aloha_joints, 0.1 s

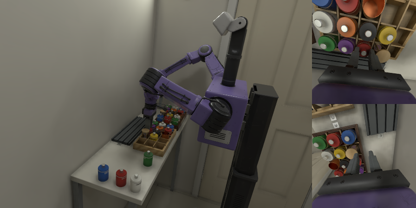R joints 142 41 15 102 -36 -64 129, 501 -340 123, 0 0 -100, 100 3 0, 30. L joints 112 -1 56 88 -44 -70 96, 449 -60 80, 0 0 -100, -3 100 0, 30. Torso joints 726. Base. Camera 38 1038 677, 31 -88 -36, -93 -36 9
[1.950, -0.012, 0.983, 1.534, -0.765, -1.226, 1.671, 0.32, 2.471, 0.708, 0.257, 1.775, -0.626, -1.114, 2.251, 0.32, 0.726, 0.000, 0.000, 0.000]

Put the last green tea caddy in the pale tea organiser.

[2.039, 0.041, 1.013, 1.597, -0.696, -1.276, 1.675, 0.32, 2.474, 0.707, 0.256, 1.777, -0.626, -1.115, 2.253, 0.32, 0.726, 0.000, 0.000, 0.000]
